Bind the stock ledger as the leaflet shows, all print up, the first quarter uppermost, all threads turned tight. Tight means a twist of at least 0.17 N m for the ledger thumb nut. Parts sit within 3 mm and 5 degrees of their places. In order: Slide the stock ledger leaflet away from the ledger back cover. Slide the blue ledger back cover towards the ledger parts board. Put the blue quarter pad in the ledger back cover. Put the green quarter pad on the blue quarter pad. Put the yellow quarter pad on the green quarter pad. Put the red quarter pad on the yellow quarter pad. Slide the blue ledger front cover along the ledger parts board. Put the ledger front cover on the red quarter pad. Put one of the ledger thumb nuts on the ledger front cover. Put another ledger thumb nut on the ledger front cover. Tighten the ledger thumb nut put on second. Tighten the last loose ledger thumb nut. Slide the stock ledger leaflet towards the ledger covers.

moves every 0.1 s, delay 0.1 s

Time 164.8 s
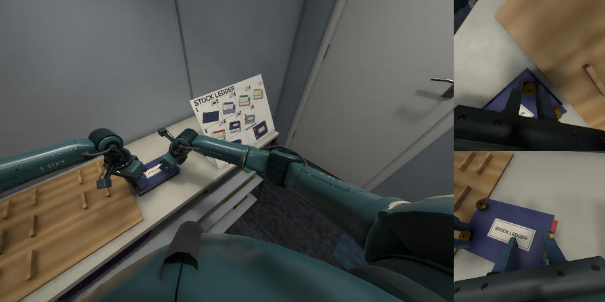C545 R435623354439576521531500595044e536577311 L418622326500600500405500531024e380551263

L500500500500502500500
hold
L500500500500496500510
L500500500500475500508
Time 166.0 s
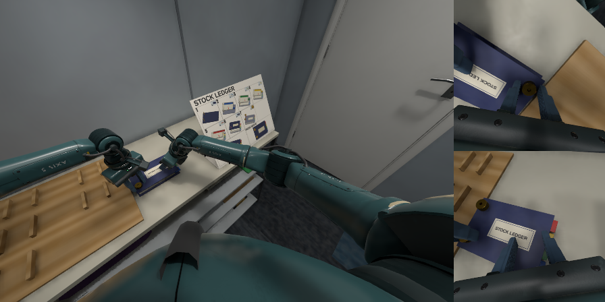C545 R435623354439576521531500595044e536577311 L418622325500600500464500407032e380553263

L500500501501438500500e500500500
L500501500501438500500
L500500500501438500500
L500500500500438500500
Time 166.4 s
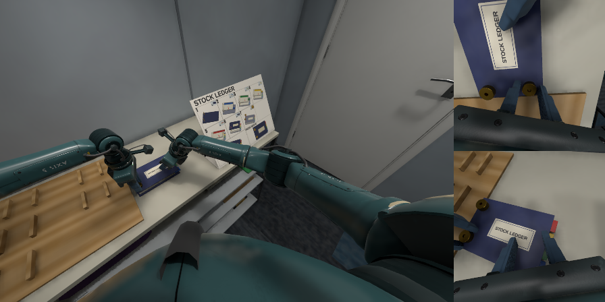C545 R435623354439576521531500595044e536577311 L418622326500600500551500414032e380554263

L500500500500438500500
L500501500500438500500
L500501500501438500500
L499501500501437500500
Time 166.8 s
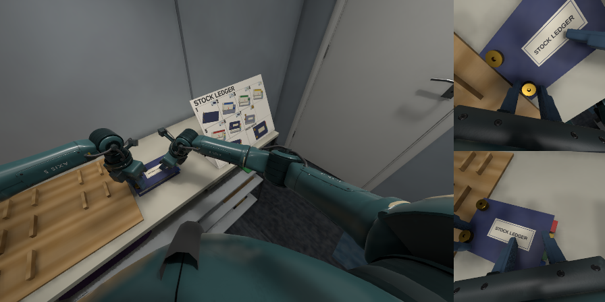C545 R435623354439576521531500595044e536577311 L418622325500600500599500486032e380556262

L500500500500437500500e500501500
L500500500500438500500
L500500501500438501500
L500500500500437500500
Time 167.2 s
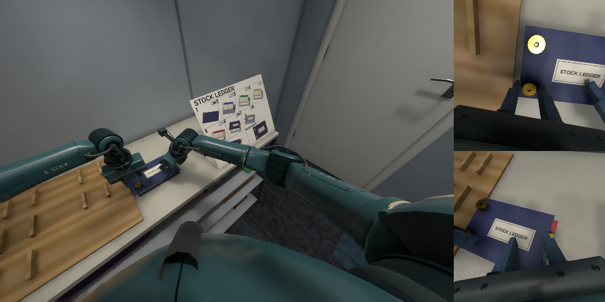C545 R435622354439576521531500595044e536577311 L418621326500600500573500568032e380557262

L500500500501438500500
L500500500501437500500
L500501500500438500500
L500500501500438500500e501503500
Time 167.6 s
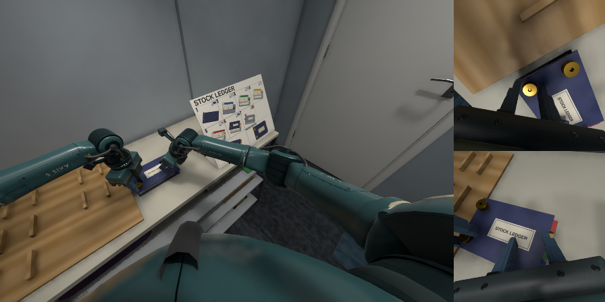C545 R435622354439576521531500595044e536577311 L418621325500600500491500600032e381560261

L500501500500442500500
L500500500500462500500
hold
L500500501500498500500
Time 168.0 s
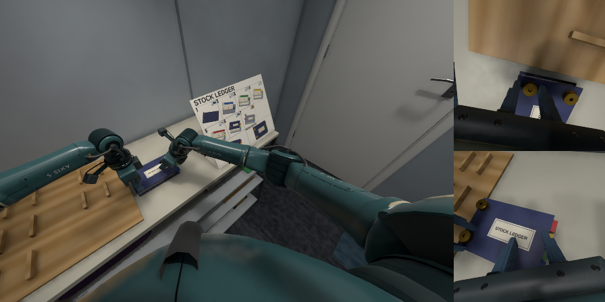C545 R435622354439576521531500595044e536577311 L418621325500600500432500573032e381561261

hold
L500500500500504500477
L500500500500525500500
L499500500500548500500
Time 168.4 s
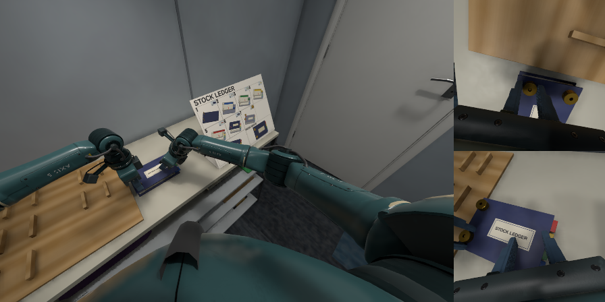C545 R435622354439576520531500595044e536577311 L418621326500600500436500577025e381562261

L500500500499560500500
L499500500499561500500
L499500500499562500500
L499500500500563500500
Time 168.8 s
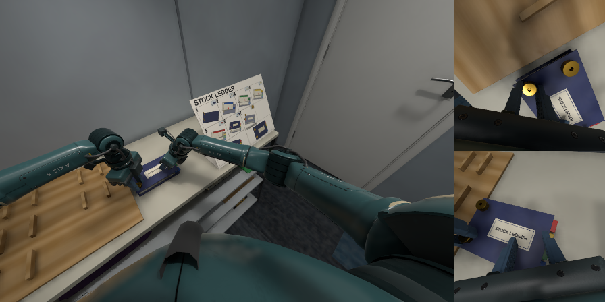C545 R435622354439576521531500595044e536577311 L418621325500600500514500599024e381560261

L499500500500563500500e499492502
L499500501500562500500
L499500501499563500500
L500500501499562500500
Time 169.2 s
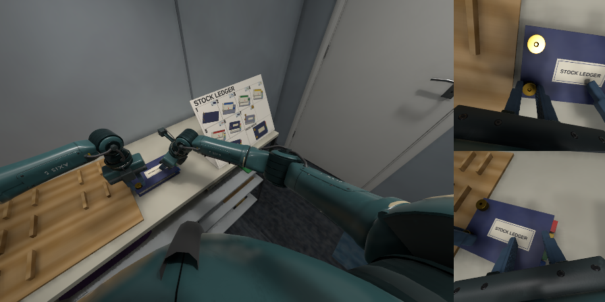C545 R435623354439576521532500595044e536577311 L418622325500600500586500551024e380558262

L500500501500563500500
L500500501500562500500
L500500501500563500500
L500500501500563500500
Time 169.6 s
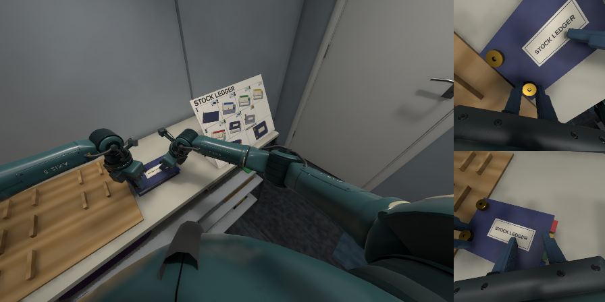C545 R435623354439576521532500595044e536577311 L417622325500600500589500454024e380556262

L500500501500562500500
L501500500499562500500
L501500500499562500500
L501500500499563500500
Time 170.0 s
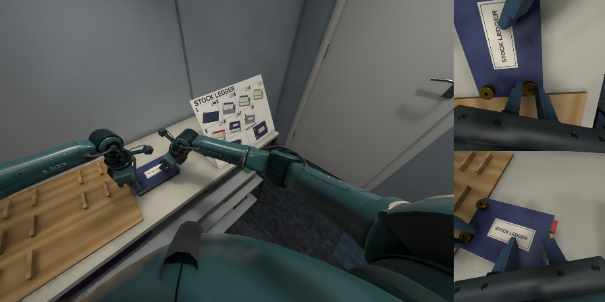C545 R435623354439576521532500595044e536577311 L417622326499600500530501405024e380555262

L501500500499563499500e500492503
L501500500499563500500
L501500500499562500500
L500500500499562500500
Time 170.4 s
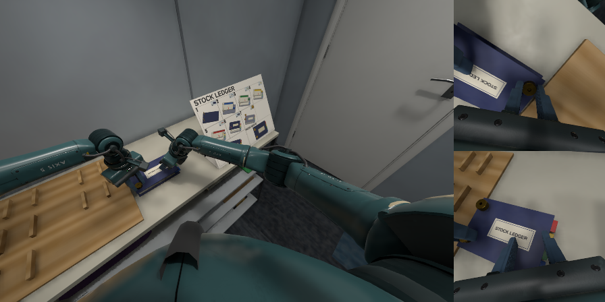C545 R435623354439576521531500595044e536577311 L418622326500600501445501417024e380552263

L500500500498563500500
L500500500499563500500
L500500500499563500500
L500500500499559500500
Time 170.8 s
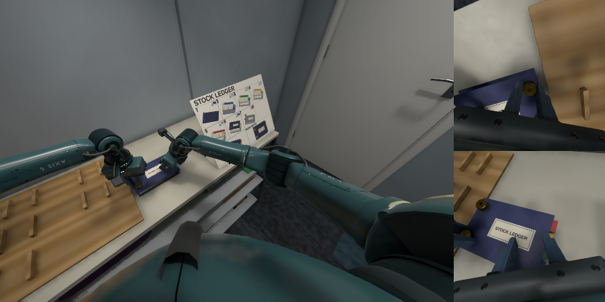C545 R435623354439576521531500595044e536577311 L418622326501600500400501492024e380551263

L500500500500537500500
L500500500500515500500
hold
hold
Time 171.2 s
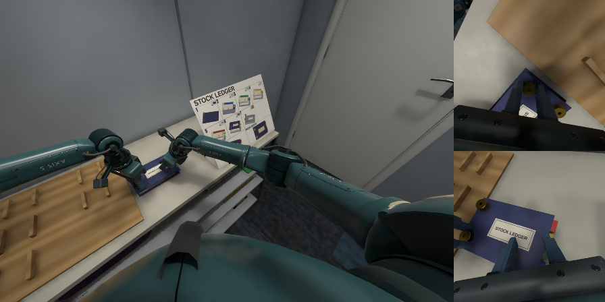C545 R435623354439576521531500595044e536577311 L418622326501600500407501535024e380551263

L500500500500476500510
L500500500500451500508
L500500500500438500500
L499501500500438501500e500500500
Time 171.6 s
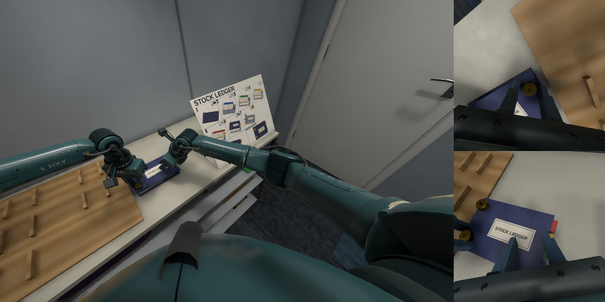C545 R435623354439576521531500595044e536577311 L418622326501600500400501492032e380552263

L499501500501438501500
L500500501501438500500
L500500500501439500500
L500500500501438500500
